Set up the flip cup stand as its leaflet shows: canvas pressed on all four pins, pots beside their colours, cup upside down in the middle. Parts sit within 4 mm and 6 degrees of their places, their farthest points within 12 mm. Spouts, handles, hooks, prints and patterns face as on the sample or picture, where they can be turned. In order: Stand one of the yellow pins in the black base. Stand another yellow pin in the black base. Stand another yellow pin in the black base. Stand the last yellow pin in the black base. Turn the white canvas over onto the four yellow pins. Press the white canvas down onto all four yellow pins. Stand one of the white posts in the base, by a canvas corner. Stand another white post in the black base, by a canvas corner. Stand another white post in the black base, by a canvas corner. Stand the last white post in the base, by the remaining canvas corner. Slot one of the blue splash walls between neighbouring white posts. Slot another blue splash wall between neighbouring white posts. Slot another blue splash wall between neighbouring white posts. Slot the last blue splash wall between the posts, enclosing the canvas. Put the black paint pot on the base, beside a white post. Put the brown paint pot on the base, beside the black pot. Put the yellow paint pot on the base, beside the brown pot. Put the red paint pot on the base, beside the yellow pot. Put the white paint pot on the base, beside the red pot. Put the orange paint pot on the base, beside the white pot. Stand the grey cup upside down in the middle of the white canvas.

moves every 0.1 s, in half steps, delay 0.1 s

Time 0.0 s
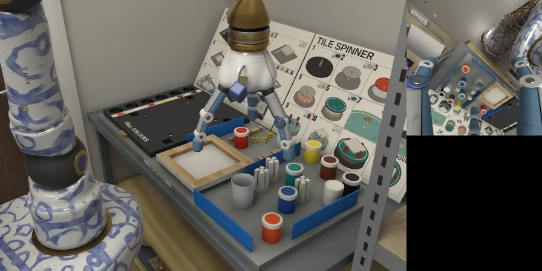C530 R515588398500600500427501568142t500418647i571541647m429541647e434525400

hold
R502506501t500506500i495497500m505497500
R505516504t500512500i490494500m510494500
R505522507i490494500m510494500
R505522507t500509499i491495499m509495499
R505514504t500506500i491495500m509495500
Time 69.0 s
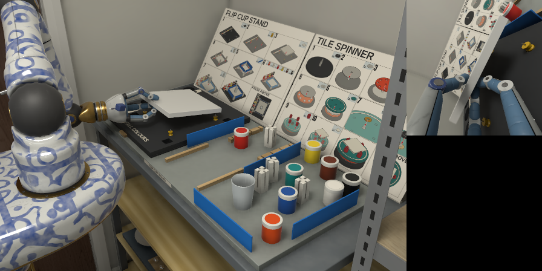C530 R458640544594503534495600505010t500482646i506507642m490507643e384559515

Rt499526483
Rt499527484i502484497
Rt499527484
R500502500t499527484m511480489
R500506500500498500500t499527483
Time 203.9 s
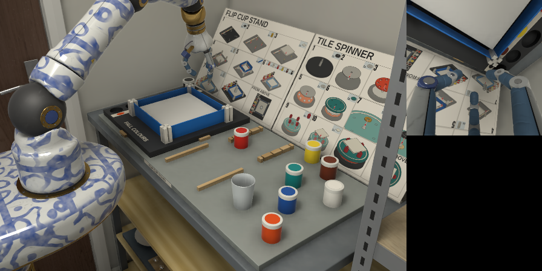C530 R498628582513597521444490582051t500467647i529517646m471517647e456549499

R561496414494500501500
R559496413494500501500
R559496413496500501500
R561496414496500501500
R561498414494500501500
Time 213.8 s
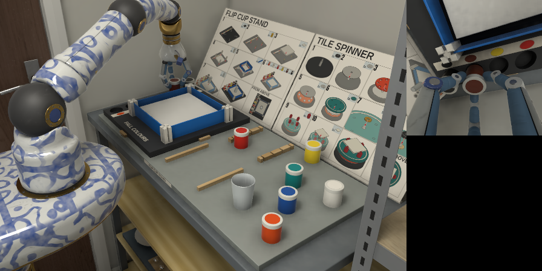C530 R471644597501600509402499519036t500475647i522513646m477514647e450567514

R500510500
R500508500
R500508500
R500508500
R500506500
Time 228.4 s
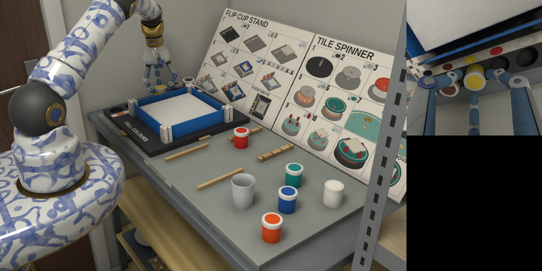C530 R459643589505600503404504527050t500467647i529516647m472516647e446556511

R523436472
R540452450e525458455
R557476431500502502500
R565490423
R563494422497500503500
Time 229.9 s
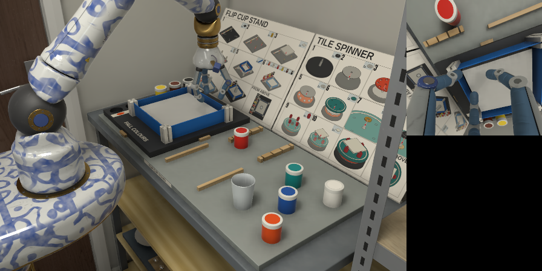C530 R503630536502600501404502527050t500467647i529516647m471516647e463535472

R563506424498500501500
R562510426498500501500
R554524435
R541536448
R523540471500500500500
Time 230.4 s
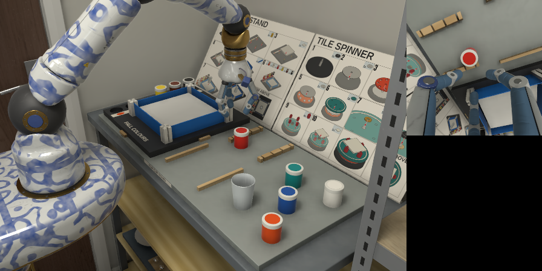C530 R520634516500600500404500527050t500467647i529516647m471516647e469537462

R509538490
R502522499
hold
R498500500
hold
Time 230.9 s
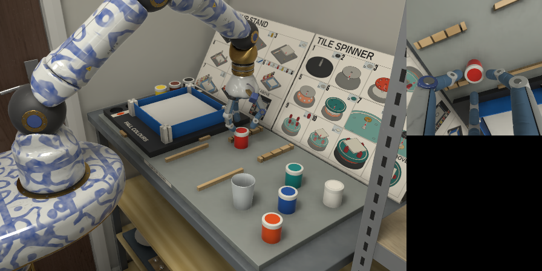C530 R523641512500600500404500527050t500467647i529516647m471516647e472540461

R500502500
R501514494
R502526490
R501528494
R500520498
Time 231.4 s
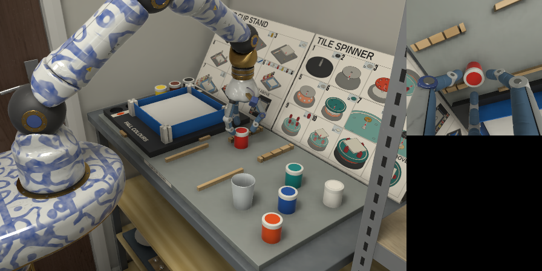C530 R523644511500600500404500527050t500467647i529516647m471516647e473541461

R500510500
hold
hold
Rt500503500i497499500m502499500
Rt500506500i495498500m504498500
hold
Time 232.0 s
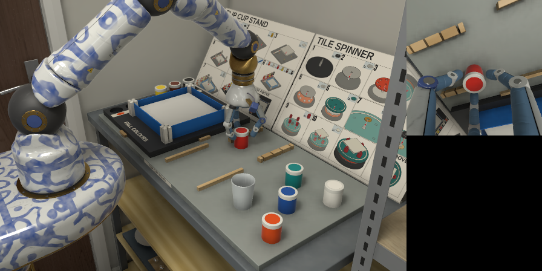C530 R524647511500600500404500527048t500468647i528516647m472516647e474542462

Rt500505500i496497500m504498500
Rt500506500i496497500m504498500
Rt500501500i500499500m504498500
Rt500503499i497498499m503498499
Rt500508497i490494496m509494496
Rt500511496i486492495m511493495
hold
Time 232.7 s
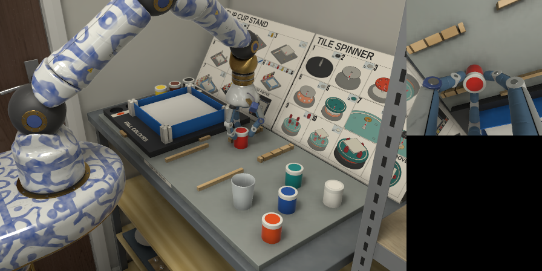C530 R524647511500600500404500527039t500473647i524514647m477514647e474542462

Ri488493495
hold
hold
R500486500
R500470500
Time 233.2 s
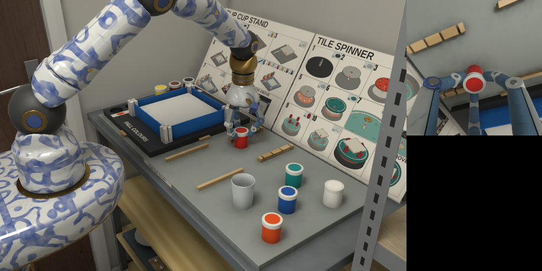C530 R524647511500600500404500527037t500474647i523514647m477513646e474542462

R500440500
R498414501
R484408515i488492495m512494495
R466416533t500512495i487491494m514493494
R445446553t500513494i485490492m515492493
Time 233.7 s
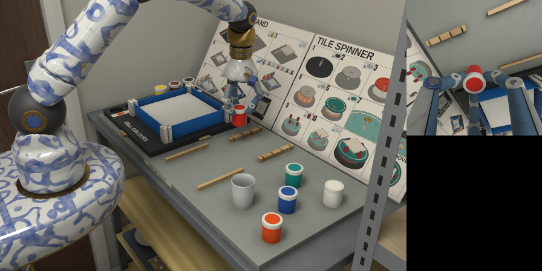C530 R521627513500600500404500527037t500474647i523514647m477513646e468535460

R427476567t500514494i484489492m516491493
R419492574
R419496575t500511496i487491494m513492494
R419496574t500509497i489492495m510494496
R419496574
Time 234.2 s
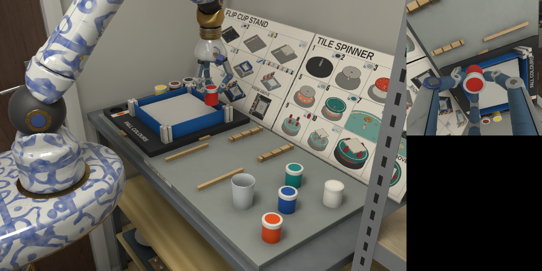C530 R500622532500600500404500527037t500474646i523514646m477514646e459530467

R419498574
R419500574i489493495
R419500574
R419500574
R419502574
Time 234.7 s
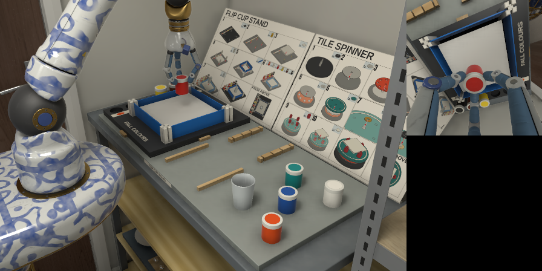C530 R478622552500600500404500527037t500474647i523514646m477514646e454531478

R421504574
R421504576
R419508574
R422516572
R429530566m510493496
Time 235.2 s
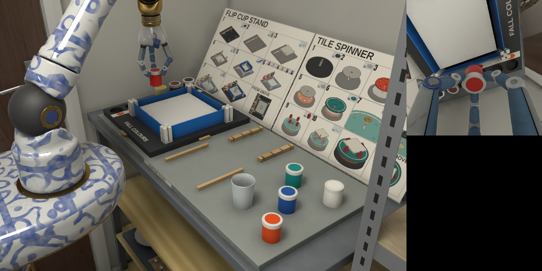C530 R456623573500600500404500527037t500474647i523514646m477514646e447538493

R453554542t500511496i487492494m512492495
R477570519t500512495i485491493m513491494
R492564506t500514495i484490493m515490493
R498548501
R500524498m515491493
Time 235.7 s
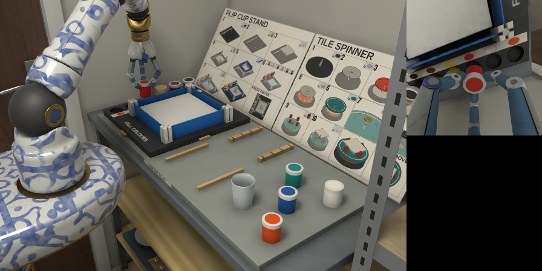C530 R446638581500600500404500527037t500474646i523514646m477513646e444547505

Rt500509497i489492496m510494496
R500500498
hold
hold
R502502500
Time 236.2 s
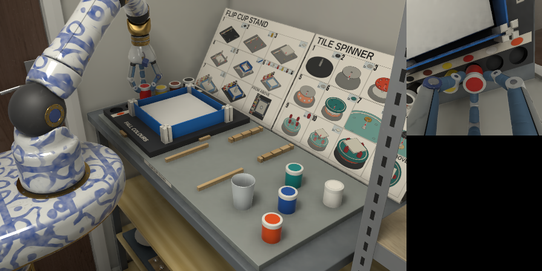C530 R446640581500600501404500527037t500474647i523514647m477513646e445548505

R503508503499502498500
R501510502
R500510500
R500508500500500498500
R502508500
